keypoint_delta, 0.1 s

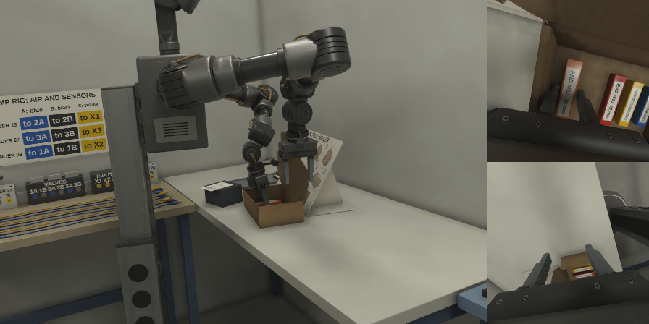R 148 343 1314, -1 100 7, -98 0 -21, 66. L 51 511 1639, 20 98 4, 21 0 -98, 35. Base. Camera 540, -1 21 98, 100 7 0

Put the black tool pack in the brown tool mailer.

R500500500 L500462500 B500500500
